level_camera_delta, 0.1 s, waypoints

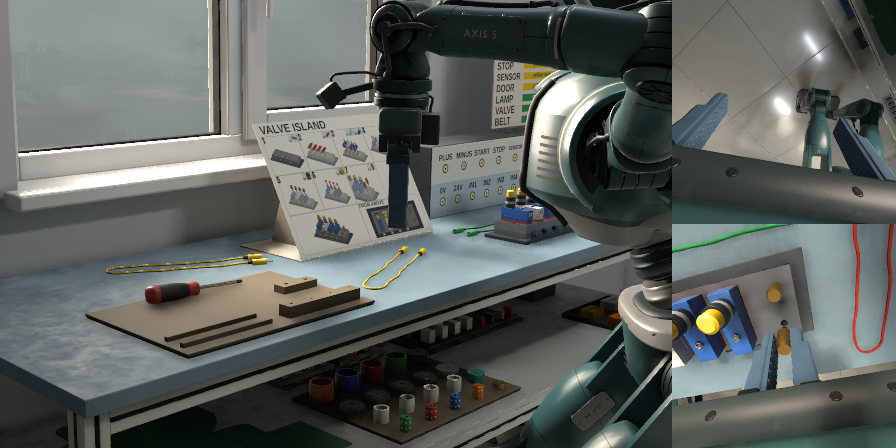R 549 384 2230, 0 100 0, 70 0 72, 14. L 77 216 1126, 0 100 0, 8 0 100, 110. Base. Camera 475, 0 21 98, 100 -1 0

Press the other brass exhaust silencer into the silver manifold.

R499503500500500500486 L500500500 B500500500
